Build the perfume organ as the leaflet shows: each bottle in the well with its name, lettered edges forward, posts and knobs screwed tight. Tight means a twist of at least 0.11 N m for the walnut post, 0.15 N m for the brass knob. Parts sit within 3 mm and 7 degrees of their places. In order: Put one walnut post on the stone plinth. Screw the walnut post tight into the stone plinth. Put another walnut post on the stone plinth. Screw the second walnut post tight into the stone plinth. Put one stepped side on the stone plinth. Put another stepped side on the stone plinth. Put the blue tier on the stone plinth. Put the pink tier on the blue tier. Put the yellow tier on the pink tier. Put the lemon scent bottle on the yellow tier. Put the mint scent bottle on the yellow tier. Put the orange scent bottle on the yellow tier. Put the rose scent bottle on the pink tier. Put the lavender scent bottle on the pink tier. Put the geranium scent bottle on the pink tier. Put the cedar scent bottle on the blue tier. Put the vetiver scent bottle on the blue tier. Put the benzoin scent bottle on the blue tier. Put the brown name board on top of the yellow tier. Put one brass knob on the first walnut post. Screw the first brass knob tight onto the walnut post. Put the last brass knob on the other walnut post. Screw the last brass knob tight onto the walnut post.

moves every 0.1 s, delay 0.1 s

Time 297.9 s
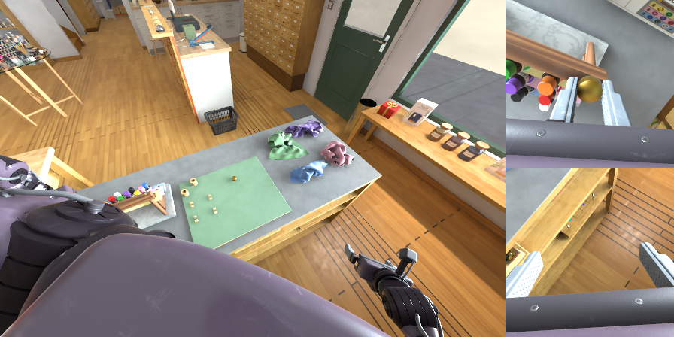C553 R590653277526577559591500459110e554605158 L338650309500600500421501439026e379526271

L501501498501550500500
L501501498500550500500e504497510
L501501498500551501500
L501500498501551501500
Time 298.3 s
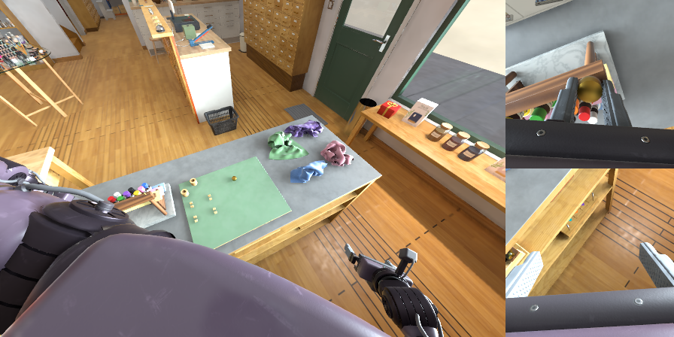C553 R590653277526577559591500459110e554605158 L338651309500600501401500510026e381524276

L501500498500551500500
L501500498500551501500
L501501498501547501510
L501501498500529500509
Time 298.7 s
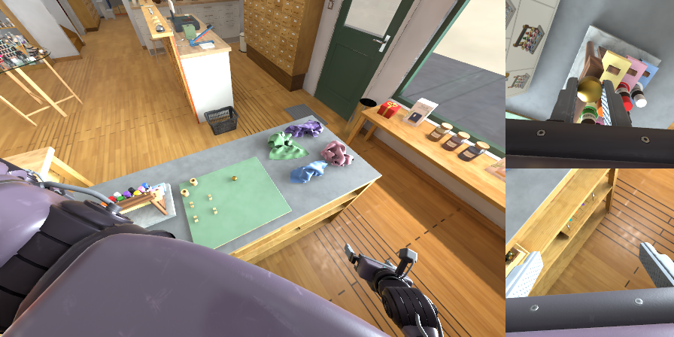C553 R590653277526577559591500459110e554605158 L338651309500600501436500577026e384522282

L501501498500511500500
hold
hold
hold
